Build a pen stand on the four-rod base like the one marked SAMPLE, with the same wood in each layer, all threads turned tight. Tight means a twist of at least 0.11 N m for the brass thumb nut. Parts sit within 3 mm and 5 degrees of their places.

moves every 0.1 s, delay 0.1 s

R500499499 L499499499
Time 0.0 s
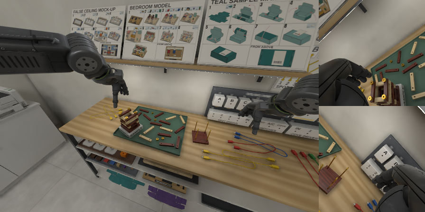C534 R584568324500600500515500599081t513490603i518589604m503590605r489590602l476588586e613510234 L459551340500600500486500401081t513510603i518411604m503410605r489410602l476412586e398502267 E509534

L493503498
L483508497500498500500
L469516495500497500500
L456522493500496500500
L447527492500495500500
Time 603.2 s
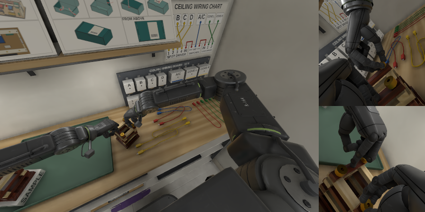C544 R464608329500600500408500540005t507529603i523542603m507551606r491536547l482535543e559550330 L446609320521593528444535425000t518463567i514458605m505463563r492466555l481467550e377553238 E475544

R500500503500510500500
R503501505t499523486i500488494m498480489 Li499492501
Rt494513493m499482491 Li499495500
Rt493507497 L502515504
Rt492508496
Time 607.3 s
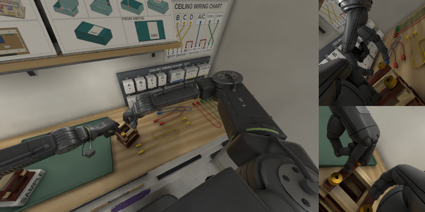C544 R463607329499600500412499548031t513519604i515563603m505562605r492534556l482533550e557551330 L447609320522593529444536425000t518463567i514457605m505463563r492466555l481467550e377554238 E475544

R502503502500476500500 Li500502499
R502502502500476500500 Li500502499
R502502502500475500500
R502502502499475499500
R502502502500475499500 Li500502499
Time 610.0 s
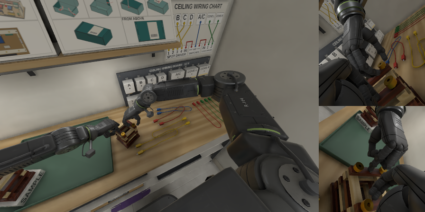C544 R464608330501600500402501482031t513519604i515563603m505561605r492534556l482533550e559550330 L447609320522593529444536425000t518463567i514457605m505463563r492466555l481467550e377554238 E475544

Rt500504500i501504500m500495500
hold
hold
Rt500503500m501495500
Rt500503500m501495500 Li501503499
Ri500504500
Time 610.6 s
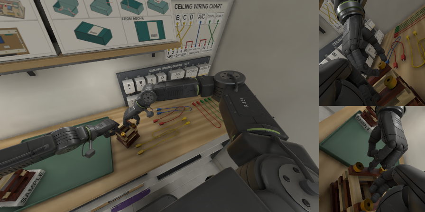C544 R464608330501600500402501482025t513523604i516567603m505555605r492534556l482533550e559550330 L447609320522593529444536425000t518463567i514457605m505463563r492466555l481467550e377554238 E475544

Rt500503500i500505500m500495500
Ri500505500m500495500
Rt500503500m500495500 Li500503498
Rt500504499i501498501m500497499
Rt501513495i501492500m499493496r500500498l500500498
Rt502520492i501488500m499490494
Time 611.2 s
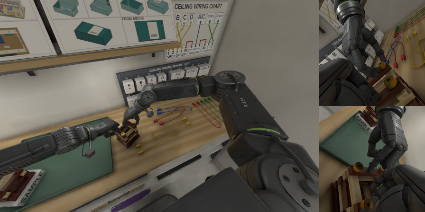C544 R464608330501600500402501482023t513526604i517572603m506550606r492534556l482533550e559550330 L447609320522593529444536425000t518463567i514457605m505463563r492466555l481467550e377554238 E475544

Rr500500497
Rt501515495m500491496l501500498
Rt502518493i501496500m500489495r500500498
Rt502521491i501495500m499487494r500500498l501500498
Rt503525488i500493499m499485492r500500498l500500498
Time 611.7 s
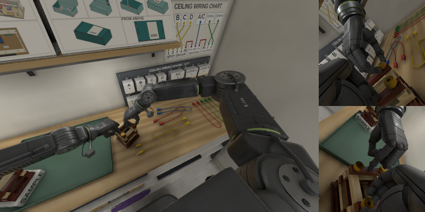C544 R464608330501600500402501482014t513529603i518560603m505550605r492533553l483533547e559550330 L446609320522593529444536425000t518463567i514457605m505463563r492466555l481467550e377554237 E475544

Rt503528486i500493499m499484491r500500498
Rt504530484i500493499m500483490r500500498l500500498
Rm499482490r500500498l500501498
Rt504532482i500492498m498479489r500501498
Li500502499
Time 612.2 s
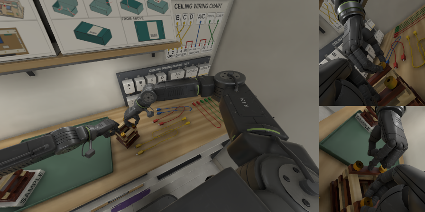C544 R464608330501600500402501482009t513530603i519554603m505549605r492533550l482533544e559550330 L446609320521593529444536425000t518463567i514458605m505463563r492466555l481467550e377554237 E475544

R498500499500502500500r500501499l500501499
R499500499500508500500
R499500499500516500500
R499500499500521500500r500501499
R499500499499522500500 Li500501499
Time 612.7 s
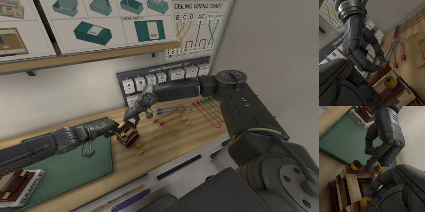C544 R465608330501600500400501493006t513531603i520554604m504544604r492534548l482535543e559550329 L446609320521593529444536425000t518463567i514458605m505463563r492466555l481467550e377554237 E475544

R498500498499516500500t504531483i498490497m500487492e499493500 Li500501499
R497499498 Li500501499
R497499498500504500500i498490496r499501499 Li500501499
Li500500499
Li500500499
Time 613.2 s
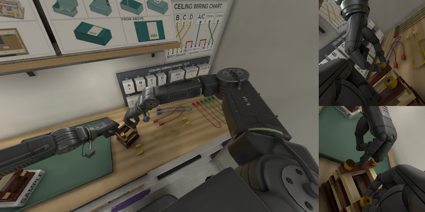C544 R465608330501600500401501510005t512532603i520554604m504544604r492536547l482535543e560548329 L446609320521593529444536425000t518463567i514458605m505463563r492466555l481467550e376554237 E475544

Li500500499
hold
R497499498500505501500
R497499498500515501500
R497499498500518501500 Li500500499
R497499498500514501500 Li500500499
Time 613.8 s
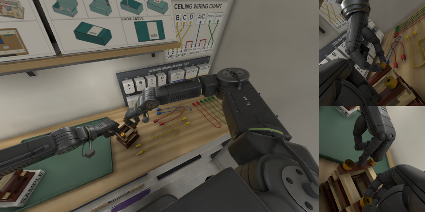C544 R465608330500600500401500516005t511532603i520554603m504545604r491536547l482535543e560548329 L446609320521593528444536425000t518463567i514458605m505463563r492466555l481467550e376554237 E475544

Rt508529483i498489496 Li500500499
Li500500499
Li500499499
hold
R497499499500501500500
R497499499500509499500
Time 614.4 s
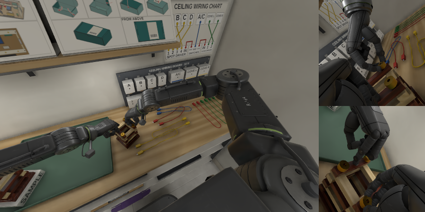C544 R465608330500600500404500528004t510532603i520554603m504545604r491536547l482535543e560548329 L446609320521593528444536425000t518463567i514458605m505463563r492466555l481467550e376554237 E475544

R497499499499516499500t510529484i497488496
R497498499499515500500
hold
Rt511529483m500495497
R496499499t511528484m500493495
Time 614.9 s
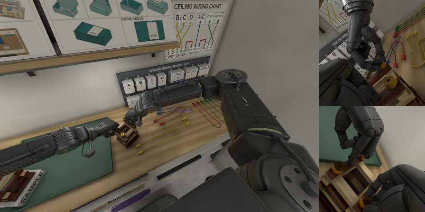C544 R465608330500600499409501541000t510533602i518555604m504538601r491536547l482535543e559549330 L446609320521593529444536425000t518463567i514457605m505463563r492466555l481467550e376554237 E475544

Rt511530484i499484494m499490495
Li500499500
R499500500 Li500499500
Rt511531483m499491494
hold
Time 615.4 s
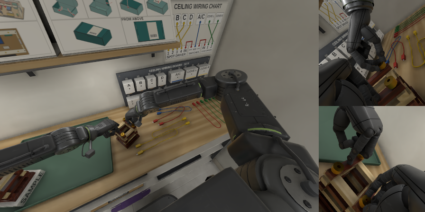C544 R465608330500600499409500542000t511533603i519555604m505536602r491536547l482535543e559549329 L446609320521593529444536425000t518463567i514457605m505463563r492466555l481467550e376554237 E475544

Ri498483493 Li500499500
Rt509527485i498484494m499493494
Rt504513495i499493498m500497498
Rt499500500i501500500m500501500
Rt499499500i501501500m500502501
Rt500498499i501501500m500504501
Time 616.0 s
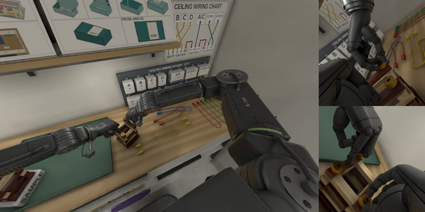C544 R465608330500600499409500542001t512532604i518557604m504535601r491536547l482535543e560549330 L446609320521593529444536425000t518463567i514457605m505463563r492466555l481467550e377554237 E475544

Rt500498499i500502500m500505501
Rt500496499i500504500m500506501
Rt501489501i501511501m500518503r500499503l500500502
Rt501489501m500521504l500499503 Li500500499
Rt500492501i501506501m501526505r500498506l501498505
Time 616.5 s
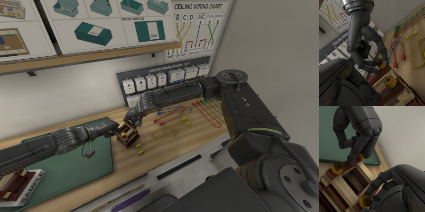C544 R465608330500600499409500542016t513525604i519564605m504541600r491535548l482535543e560549330 L446610320521593529444536425000t518463567i514456605m505463563r492466555l481467550e377554238 E475544

Ri501500500m502526504r500499503l500499503
Ri500498500m502510501 Li500500499
Rt500499500i500497500m500499500r500500502l500500501 Li500501499
Ri500496500m500494500r500499502l500500501 Li500501499
Ri500496500r500499502 Li500501499
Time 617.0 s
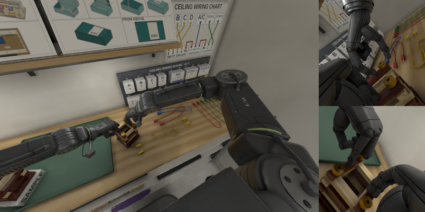C544 R465608330500600499409500542033t512519604i520565605m506564605r491534553l482533547e560549330 L447610320522593529444536425000t518463567i514456606m505463563r492466555l481467550e377554238 E475544

Ri500495500m500497500r500500502l500500501
Rl501500501 Li500502499
Rl501500501
Rl501500501
R499497501l500500501 L499512501
R499484500 L499502501
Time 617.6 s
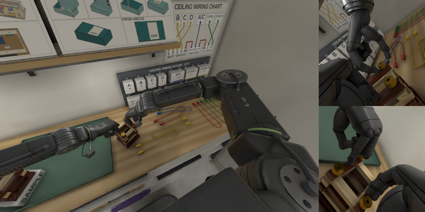C544 R465608330500600499409500542029t512519604i520560605m505560605r491534555l482533549e560549330 L446610320522593529444536425000t518463567i514456606m505463563r492466555l481467550e377554238 E475544

R505470500 L496491498497500502500i500502499
R522462502 L486478490493499504500
R541460502501499499500 L477467480490497507500i500501499
R555460501501498500500 L469463471487496509500
R560464501e557488473 L465465466485496511500i500499500
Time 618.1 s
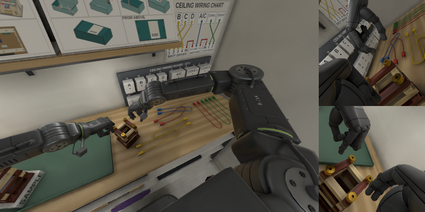C544 R473596330500600500409500542029t512519604i520560605m505560605r491534555l482533550e568544326 L442603315516596521444527422000t518463567i515461604m505463563r492466555l481467550e377545234 E475544

R553470502500498500500e550491473 L462468465484496511500i500499500
R541478503 L463471467484496511500i500499500
R524487502 L468476472486497509500i500499500
L476482479489498507500i500499500
L486489487i500499500
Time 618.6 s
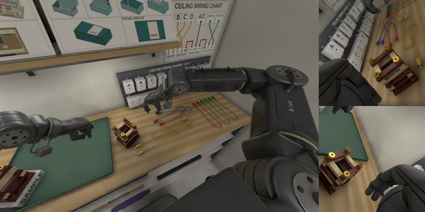C544 R490586332500600500408500540029t512519604i520560605m505560605r491534555l482533550e587541317 L426591303502600503447503416000t518463567i515462604m505463563r492466555l481467550e375533221 E475544

Li499500500
Li499498501
L500499498i500499501
R501500499 Li500498501
hold
hold
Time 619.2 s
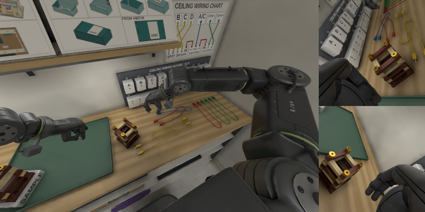C544 R491585332500600500408500540029t512519604i520560605m505560605r491534555l482533550e587541316 L424589300499600498447498415000t518463567i515461604m505463563r492466555l481467550e375532218 E475544

hold
R501499498
R501499497
hold
hold
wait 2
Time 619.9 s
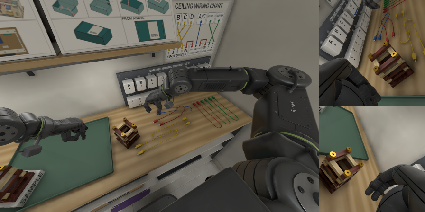C544 R491585331500600500408500540029t512519604i520560605m505560605r491534555l482533550e588541316 L424589300499600498447498415000t518463567i515460605m505463563r492466555l481467550e375532218 E475544

Lt500500503i499497501m500500501
Lt499503516i499484503m500499511r500501505l500501501
Lt497518533i500471503m499488529r499498524l501502514
Lt496537534i502462501m498462540r498474544l498489534
Lt496544520i503465497m499454530r498450541l495460538
Lt498531506i503475496m500459514r499450523l494444521
Lt499517498m500480501r499466504l495455502
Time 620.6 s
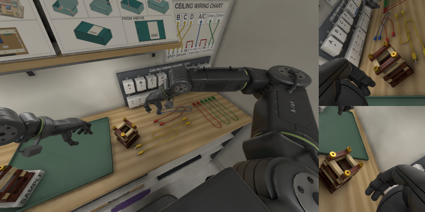C544 R491585331500600500408500540029t512519604i520560605m505560605r491534555l482533550e588541316 L424589300499600498447498415052t514493605i515425608m503433603r490446599l480458584e375532218 E475544

Li501493498m500490500r500484498l500480495
Ll501494497
hold
Ll500497498
hold
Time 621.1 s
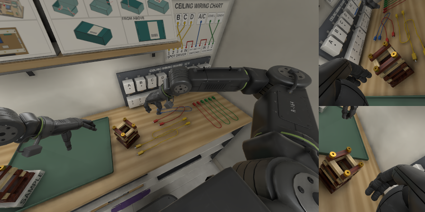C544 R491585331500600500408500540029t512519604i520560605m505560605r491534555l482533550e588541316 L424589300499600498447498415081t513510603i517411604m503411605r490410602l477413586e375532218 E475544

hold
hold
hold
hold
hold
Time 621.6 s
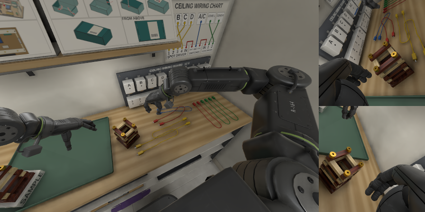C544 R491585331500600500408500540029t512519604i520560605m505560605r491534555l482533550e588541316 L424589300499600498447498415081t513510603i517411604m503411605r490410602l477414587e375532218 E475544

hold
hold
hold
hold
hold
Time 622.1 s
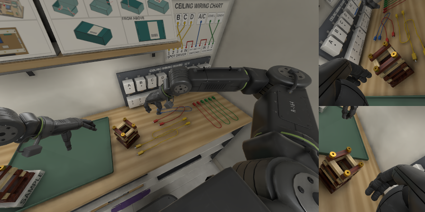C544 R491585331500600500408500540029t512519604i520560605m505560605r491534555l482533550e588541316 L424589300499600498447498415081t513510603i517411604m503411605r490410602l477414587e375532218 E475544

done
